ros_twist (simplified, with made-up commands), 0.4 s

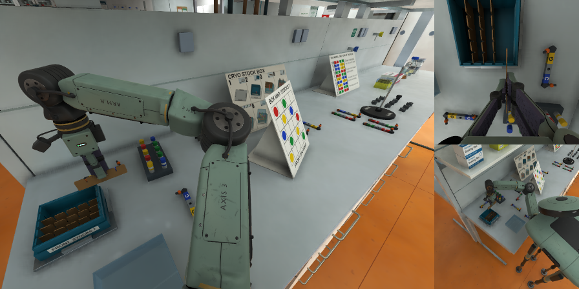R 691 151 106, 0 -1 -100, 97 24 0, 1. Base. Camera 238 -32 452, 76 -29 -57, -36 -93 0

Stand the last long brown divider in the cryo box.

twist: {linear: {x: -0.060, y: 0.183, z: -0.017}, angular: {x: 0.00, y: 0.00, z: 0.00}}
gripper: {position: 0.000}
cmd_vel: {linear: {x: 0.000, y: 0.000}, angular: {z: 0.000}}
